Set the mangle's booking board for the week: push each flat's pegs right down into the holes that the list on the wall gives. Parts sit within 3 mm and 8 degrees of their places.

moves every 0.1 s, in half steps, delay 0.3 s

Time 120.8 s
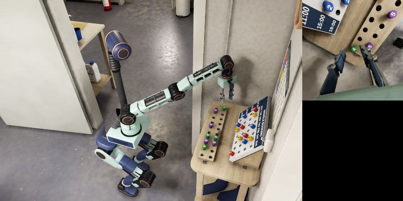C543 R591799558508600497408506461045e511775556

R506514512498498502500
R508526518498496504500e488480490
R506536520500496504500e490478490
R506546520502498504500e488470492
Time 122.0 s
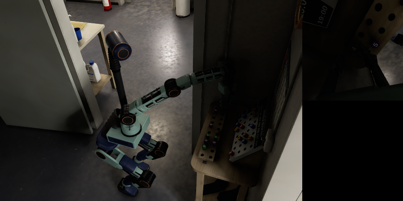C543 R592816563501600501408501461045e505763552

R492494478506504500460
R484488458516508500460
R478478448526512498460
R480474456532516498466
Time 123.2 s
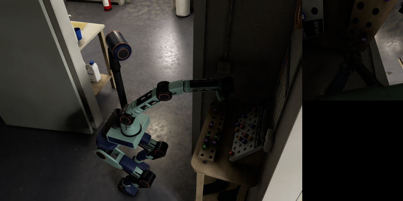C543 R584802552507589544402514487000e493750531

R494458512534516498500
R494460512534516498500
R492458514534516498500
R492460514534516500500
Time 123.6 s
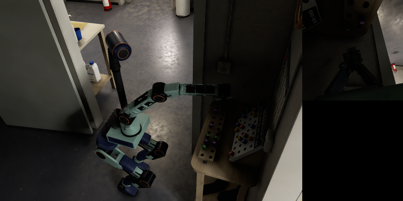C543 R583793555515575565401517504000e486746524

R494460516534516498500
R496462516534516498500
R498464522534516498500
R500466528536516498500
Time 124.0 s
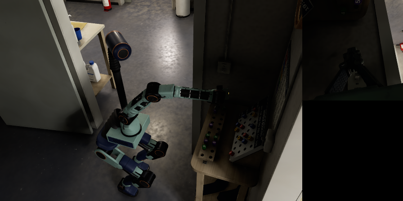C543 R582784558525556579403514521000e478741520

R504472532536516498500
R508478536534516500500
R510486540530514500500
R512492538524512498500
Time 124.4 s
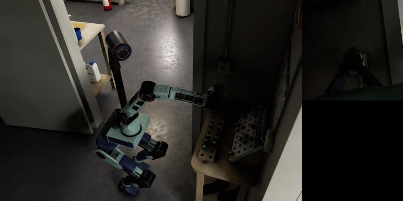C543 R582776563537533587407508536000e471737518

R508496524514506498500
hold
R500500500
hold
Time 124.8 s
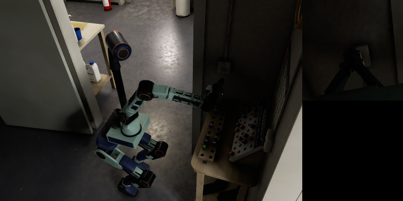C543 R584773571546515587411500547000e468735519

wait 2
R504496522
R506494542
R506492544
R506490528
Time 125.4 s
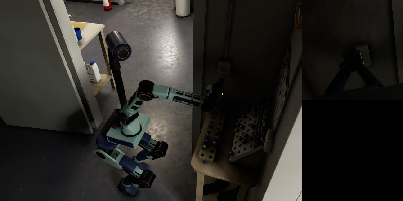C543 R584773571546514588411500547000e468736518

R506486518
R504482508
R500480502
R498480502
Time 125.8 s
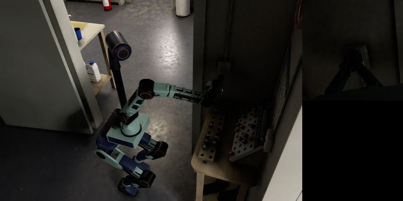C543 R585771579546514588411500546000e469735521

R498476502
R500474504
R500486506
hold
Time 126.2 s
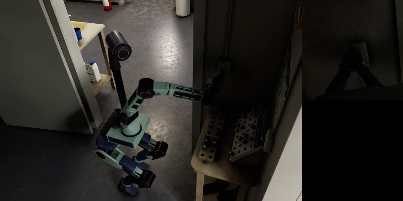C543 R586769580546515587412500547000e468734522

hold
hold
hold
R488502474498500500540
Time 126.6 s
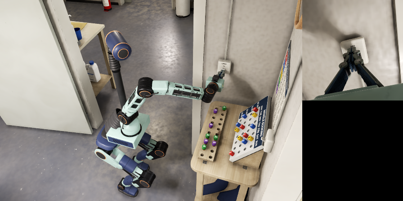C543 R586765581546514588411500546000e468734523

R476502450494498500540
R474502442482492502540
R480506450470486502536
R486514452466482502500
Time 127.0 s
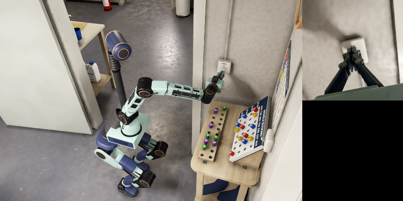C543 R584765577546515587411501546004e467733523

R490522454466482502500
R494532460466484502500
R496536466466484502500
R502542472466484502500
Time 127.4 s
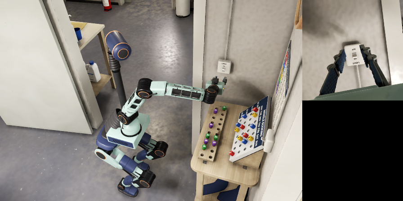C543 R580767565536534587407509536045e467734521

R504544476466484502500
R506544480466484502500
R508546482466484502500
R510548486466484502500
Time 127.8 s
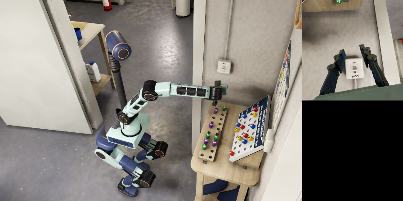C543 R579776558525557579403515520045e474738521

R510548488466484502500
R510550488466484502500
R510550488466484500500
R508550488464484500500
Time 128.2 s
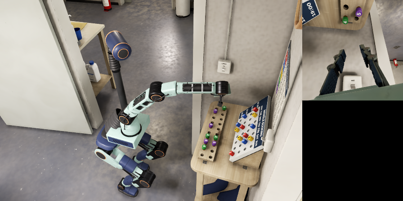C543 R581786555515575564401516504045e483743524

R508548490464484502500
R510550492466484502500
R514552496466484502500
R514552504466484502500
